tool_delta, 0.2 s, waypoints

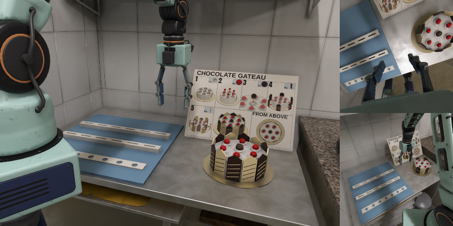R 17 239 800, 2 100 0, 91 -2 -41, 80. Base. Camera 1251, 1 33 94, 100 -2 0

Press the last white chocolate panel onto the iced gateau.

R484437505502500500510 B500500500
